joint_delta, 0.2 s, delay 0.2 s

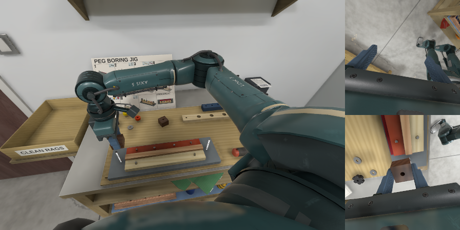R joints 90 25 -91 100 -90 90 8, 436 -59 133, 1 -1 -100, -92 39 -1, 39. L joints 47 114 -32 108 111 -101 4, 271 514 289, 0 0 -100, 0 -100 0, 110. Torso joints 428. Base. Head -36 42. Camera 97 -49 503, 60 -44 -67, -59 -81 0

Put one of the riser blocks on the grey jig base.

R500476504508505503568461 L500500499500500500500500 B500500500
